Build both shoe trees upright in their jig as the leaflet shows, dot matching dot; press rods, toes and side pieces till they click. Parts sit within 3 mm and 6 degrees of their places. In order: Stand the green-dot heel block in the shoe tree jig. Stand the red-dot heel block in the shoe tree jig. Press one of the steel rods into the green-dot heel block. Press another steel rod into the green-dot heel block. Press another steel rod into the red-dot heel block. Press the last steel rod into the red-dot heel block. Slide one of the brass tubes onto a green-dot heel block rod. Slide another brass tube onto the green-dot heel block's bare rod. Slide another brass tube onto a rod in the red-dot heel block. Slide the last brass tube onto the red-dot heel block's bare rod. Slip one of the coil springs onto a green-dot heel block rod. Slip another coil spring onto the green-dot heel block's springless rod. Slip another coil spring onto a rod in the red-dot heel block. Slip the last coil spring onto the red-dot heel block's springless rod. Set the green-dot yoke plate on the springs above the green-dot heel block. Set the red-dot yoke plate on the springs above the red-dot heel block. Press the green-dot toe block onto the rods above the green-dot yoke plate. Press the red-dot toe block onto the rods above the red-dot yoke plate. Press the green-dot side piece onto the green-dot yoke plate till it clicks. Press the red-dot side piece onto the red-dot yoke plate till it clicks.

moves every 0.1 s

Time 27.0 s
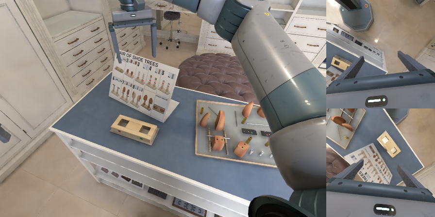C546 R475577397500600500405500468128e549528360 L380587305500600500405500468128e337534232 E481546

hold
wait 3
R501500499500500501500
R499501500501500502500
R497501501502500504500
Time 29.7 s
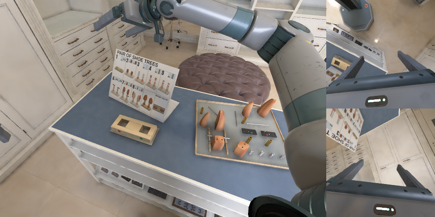C546 R452552410420542542442461429128e584545358 L380587305500600500405500468128e337534232 E481546

R508457503542490508500
R509458498544491506500
R510459495545493503500
R511461492546494501500
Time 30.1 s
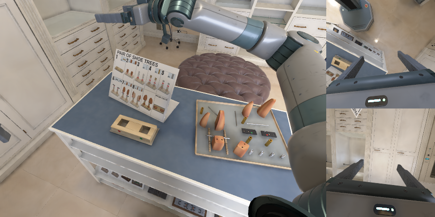C546 R455537410413512548452503412128e592550356 L380587305500600500405500468128e337534232 E481546

R511463488547495499500
R512466484547496498500
R512468478548496497500
R511473473549497496500
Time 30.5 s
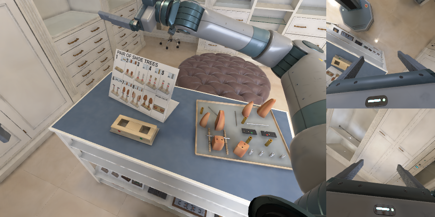C546 R459525404410488543458555428128e598556354 L380587305500600500405500468128e337534232 E481546

R511477468550497495500
R511483463550498494500
R511488460550498493500
R510495457550498493500
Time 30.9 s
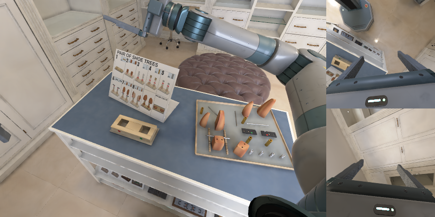C546 R462520391408474528466591474128e603561351 L380587305500600500405500468128e337534233 E481546

R509501455550498492500
R509506454550498491500
R509507454551497490500e511506493
R510509456553496489500e510499494
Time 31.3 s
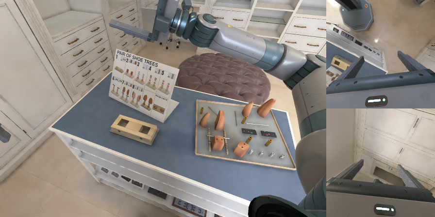C546 R465522375404473508477592532128e608563348 L380587305500600500405500468128e337534233 E481546

R510512459556495485500e510493495 L501499499
R513514465557494482500e509484496
R516517476554494480500
R520520488550495478500
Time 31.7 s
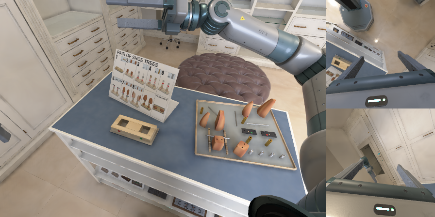C546 R470528364400497491490553584128e613558345 L380587305500600500405500468128e337534233 E481546

R524525498546496476500e509473496
R527529505542496474500e507475496
R531535509538495473500
R534540509533494472500
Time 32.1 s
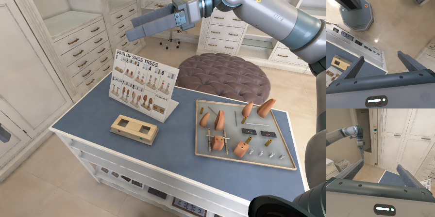C546 R479539366406533493495505600128e616549343 L380587305500600500405500468128e337534233 E481546

R536544505528492471500
R538546500524490471500e502480497
R540546496519488471500e501483498
R543544494516487472500e500484498
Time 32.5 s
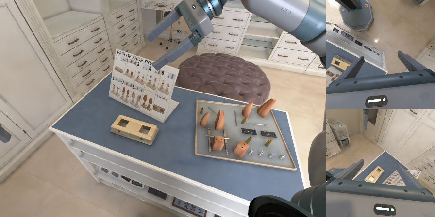C546 R493556366424565497479481596128e619543341 L380587305500600500405500468128e337534233 E481546

R545540494514487472500e501486498
R546535495512487473500e501486498
R547530496510487475500e498486499
R547525497508488476500e499488499
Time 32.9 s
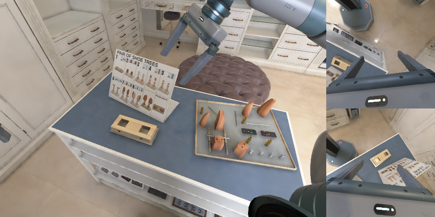C546 R510569365449586497457477587128e620538340 L380587305500600500405500468128e337534233 E481546

R546521497507489478500e498489499
R544516497506490479500e499490499
R542513497505490481500e499492499
R539509498503491482500e499491499
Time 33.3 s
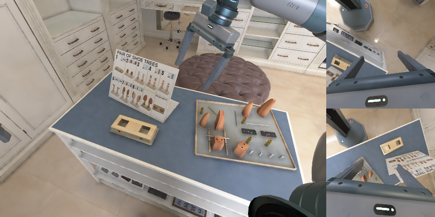C546 R525575364473596499441484579128e621535339 L380587305500600500405500468128e337534233 E481546

R536506498502492484500e499492499
R533504498502493485500e498493500
R529503498502494487500e499495500
R525501498502495489500e499496500
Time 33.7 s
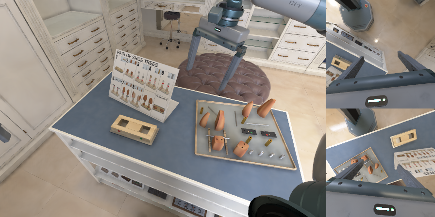C546 R537577364490599500433494574128e621533338 L380587305500600500405500468128e337534233 E481546

R521500499501496491500e499496500
R518500498500497492500e499496500
R513500498500498494500
R509499499
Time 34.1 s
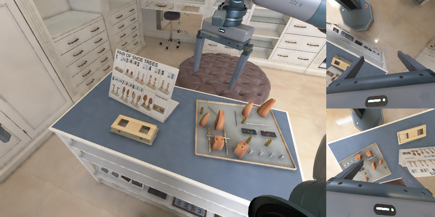C546 R543577363499600500430499571128e621531337 L380587305500600500405500468128e337534233 E481546

R505499499500499498500
hold
hold
hold
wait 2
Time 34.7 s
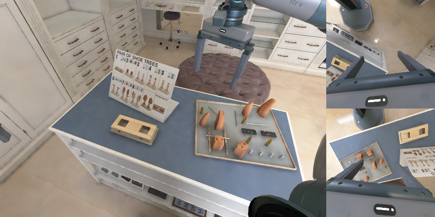C546 R543577363500600500429500571128e621531337 L380587305500600500405500468128e337534233 E481546

R499499498
hold
hold
hold
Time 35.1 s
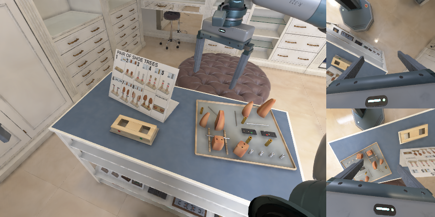C546 R543577363500600500429500571128e621531337 L380587305500600500405500468128e337534233 E481546

R507503496 L502505506498496497500
R514509492 L505512515496492494500
R524523488 L508521525494486491500
R530536486500500500460 L510526533492483489500
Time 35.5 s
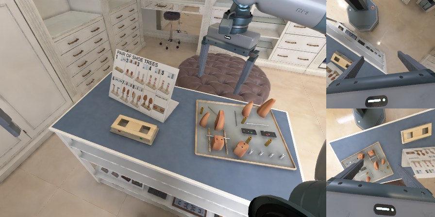C546 R548582361500600500429500571128e625533335 L382592311509599495410505457128e338535238 E481546

R535546483500500500460 L511530537491480487500
R537549482500500500460 L511531539491480486500
R537550481500500500467 L511531539491479486500
R536550481 L510530539491479487500
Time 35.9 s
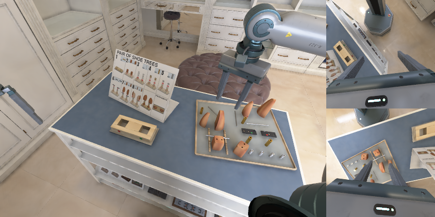C546 R561600354500600500429500571062e637543323 L386604325528595487425513435128e340540251 E481546

R536551480 L510530540491479487500e513518538
R536551481 L510530541491479486500e514521536
R536550481 L511530542492479486500
R536550481 L511530541491479486500
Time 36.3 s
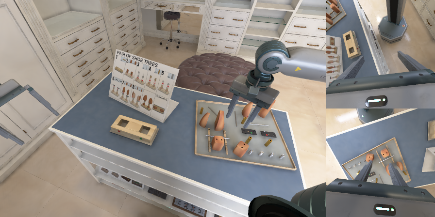C546 R573617349500600500429500571062e648550309 L389614339545588485445514418128e345548264 E481546

R535549481 L510529542491479487500
R533547483501500500500 L510529542491479487500
R528540485 L510529543492479487500
R522532488 L510529542492479486500
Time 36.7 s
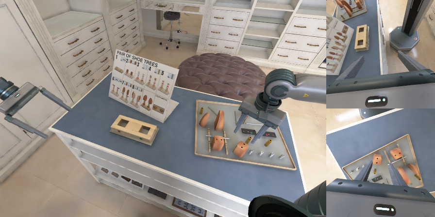C546 R585636342500600500429500571062e654553296 L393626356565575489473510404128e353559277 E481546

R514523492 L509528542491479486500
R509517494 L508527541491480487500
R505510496 L507522534493483489500
R502505498 L505516525496487492500
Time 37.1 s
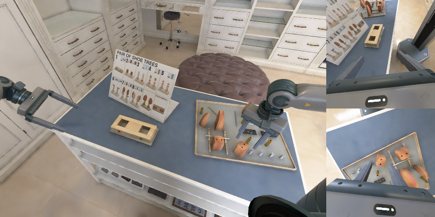C546 R589642340500600500429500571062e656553291 L396635370577563498497501400128e365572290 E481546

L503508513498492496500
hold
hold
hold
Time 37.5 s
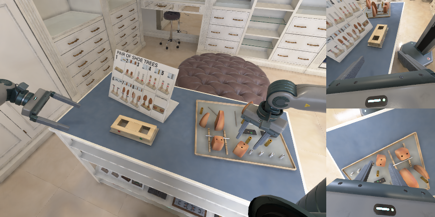C546 R589642340500600500429500571062e655553292 L397637373579562501502500400128e369575293 E481546

hold
hold
R500499499
hold
L499498497
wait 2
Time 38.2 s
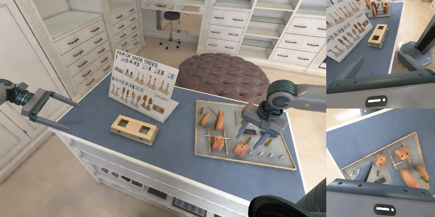C546 R589643341500600500429500571062e655553292 L396637372579562501502500400128e368574292 E481546

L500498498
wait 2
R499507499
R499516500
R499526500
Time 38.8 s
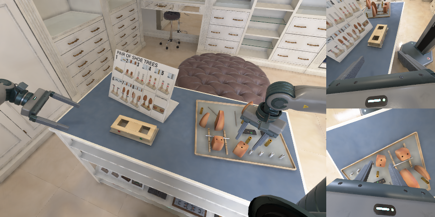C546 R589645341500600500429500571062e655553293 L396636373579562501502500400128e368574292 E481546

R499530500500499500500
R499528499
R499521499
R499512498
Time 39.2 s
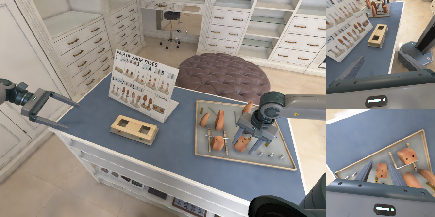C546 R589655341500600500429500570062e654555296 L396636372579562501502500400128e368574292 E481546

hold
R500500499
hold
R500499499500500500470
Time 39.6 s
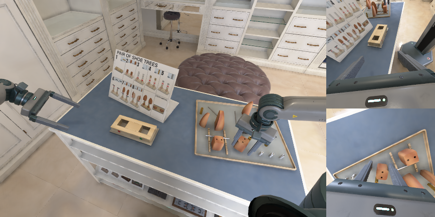C546 R589657341500600500429500570062e653555297 L396636372579562501502500400128e368574292 E481546

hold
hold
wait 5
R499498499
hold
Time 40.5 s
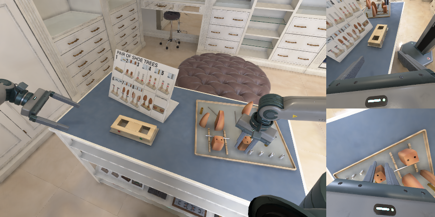C546 R589657341500600500429500570032e653555297 L396636372579562501502500400128e368574292 E481546

hold
hold
R499490499500500500532
R500480500500501500500
R501467501500505500500
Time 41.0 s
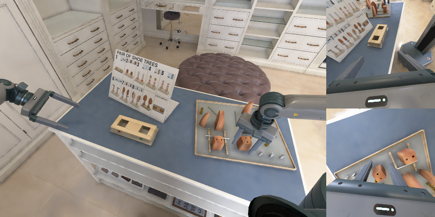C546 R588654341500600500429500570064e654555296 L396636372579562501502500400128e368574292 E481546

R502462501500511500500
R505468504500519500500
R507481507500526500500
R508490509500530500500
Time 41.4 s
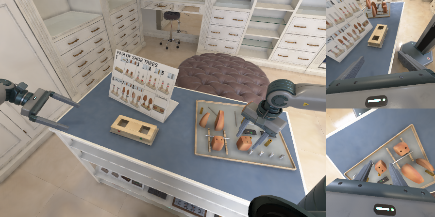C546 R590643343500600500445500583064e655553292 L396636373579562501502500400128e368574293 E481546

R508494509500531500500
R508495509500531500500
R508495508500531500500
R507496507500527499500
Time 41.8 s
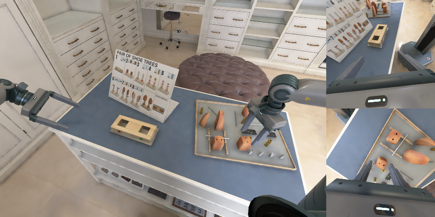C546 R593641346500600500481500598064e655553292 L396636372579562501502500400128e368574292 E481546

R506497506500523499500
R504500504501516500500
R502503502501510500500
R501503500
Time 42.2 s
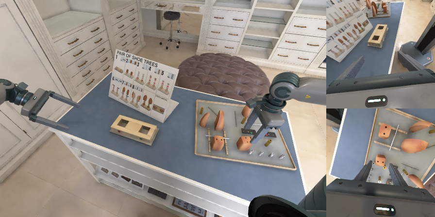C546 R595641348500600500504500600064e655552292 L396636372579562501502500400128e368574292 E481546

hold
R500500499500500500500
hold
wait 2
R499507498
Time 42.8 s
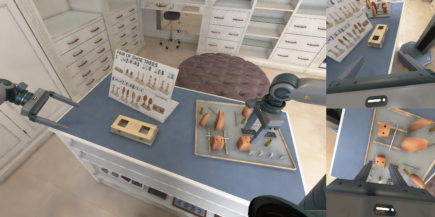C546 R595642349500600500505500600064e655553292 L396636372579562501502500400128e368574292 E481546

R499516498500499500500
R499527498
R500531498
R500529498
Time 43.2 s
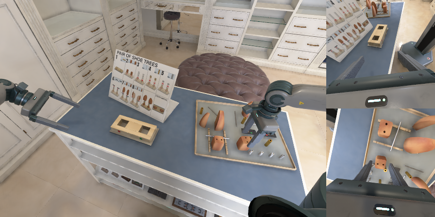C546 R595651348500600500504500600064e654554294 L396636372579562501502500400128e368574292 E481546

R500522498
R500512498
R499504499
hold
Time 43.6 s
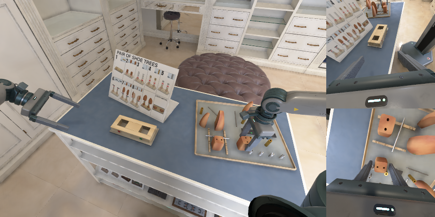C546 R595657348500600500504500600064e654555296 L396636372579562501502500400128e368574292 E481546

hold
R499499499500500500470
hold
hold
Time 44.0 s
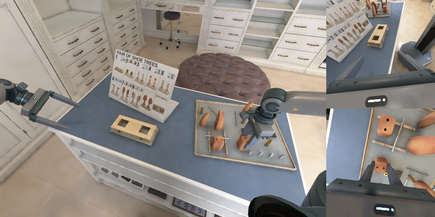C546 R595657348500600500504500600045e654555296 L396636372579562501502500400128e368574292 E481546

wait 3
R500488499
R500476499
R499460499
R496450498500501500500
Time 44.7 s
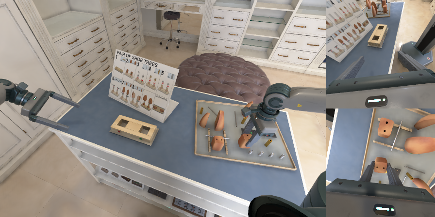C546 R595650348500600500504500600045e655554294 L396636372579562501502500400128e368574292 E481546

R482449501500508500500
R466457504500515499500
R450475507500522499500
R441490509500526500500
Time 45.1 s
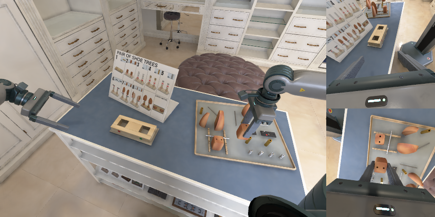C546 R585634350500600500520499598045e652553300 L396636373579562501502500400128e368574293 E481546

R437500510500529500500e466510560
R436503509500529500500e462508560
R436503509500529500500e457508559
R436503508500529501500
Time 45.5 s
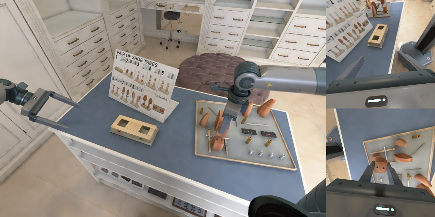C546 R562635354501600500553500585045e639557320 L396636372579562501502500400128e368574292 E481546

R436504508501530501500
R436504509501530500500
R436504509501530500500
R436503509500529500500
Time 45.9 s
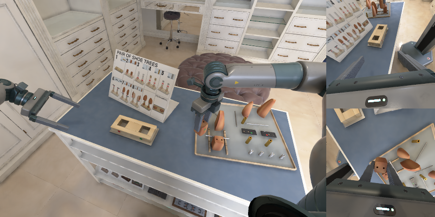C546 R539637358501600500581499559045e621561338 L396636372579562501502500400128e368574292 E481546

R436504509500529501500
R436504509501529501500e441510533
R436504508501529501500e438507530
R437503508501529500500e438508526
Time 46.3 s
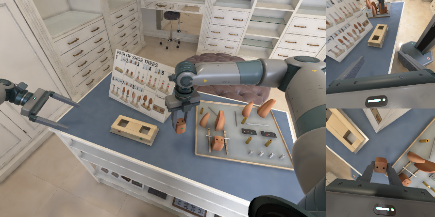C546 R517639361501600499596500526045e600565351 L396637372579562501502500400128e368574292 E481546

R437503509501529500500e437510522
R437504509501529500500e436511518
R439505509501529501500
R443505508501527501500
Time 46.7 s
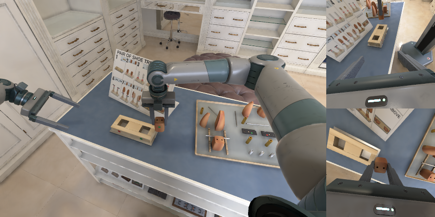C546 R494641365501600499599499490045e578568358 L397636372579562501502500400128e368574291 E481546

R453505507501522501500
R464506505501517501500
R477507503501511501500
R486508501500507501500
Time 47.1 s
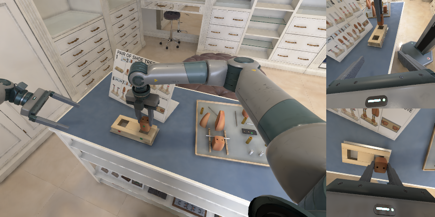C546 R479643367500600500594499467045e564571360 L397636372579562501502500400128e369574291 E481546

R494507501
R498504500
hold
R501499499501500500500
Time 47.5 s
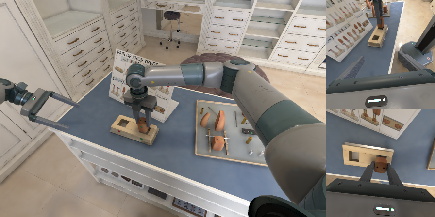C546 R477645368500600499593500464045e562573360 L397636372579562501502500400128e368574291 E481546

R501499499
hold
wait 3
R502499499
R503499499
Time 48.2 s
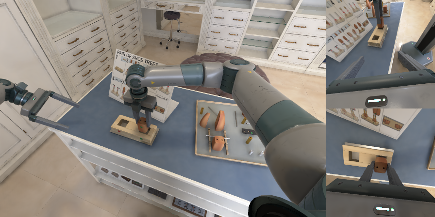C546 R477646368500600500593500464045e562573360 L397636372579562501502500400128e368574291 E481546

hold
hold
hold
R501501500
R501503501
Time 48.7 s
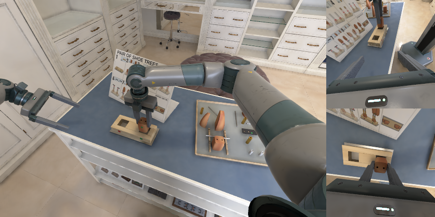C546 R478646368500600500593500464045e562573360 L397636372579562501502500400128e368574291 E481546

R501507501
R501511500
R501516499
R501519499
